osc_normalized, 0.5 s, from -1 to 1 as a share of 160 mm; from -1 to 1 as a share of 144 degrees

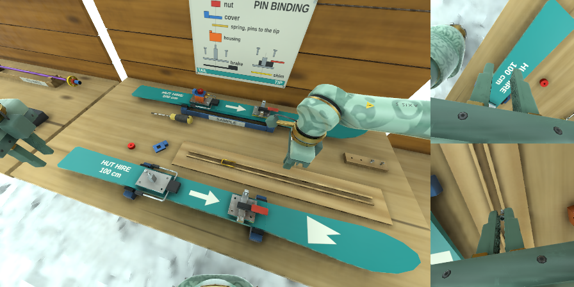R 479 -217 83, 0 -1 -100, 95 -31 0, 8. L 432 403 189, 0 1 -100, 99 10 1, 24. Base. Head 0 49. Camera 222 0 503, 62 0 -78, 0 -100 0

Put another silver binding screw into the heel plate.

[-0.148, 0.811, 0.060, -0.002, -0.001, -0.002, 1.00, 0.000, 0.000, 0.000, 0.000, 0.000, 0.000, 0.56, 0.000, 0.000, 0.000, 0.000, 0.000]
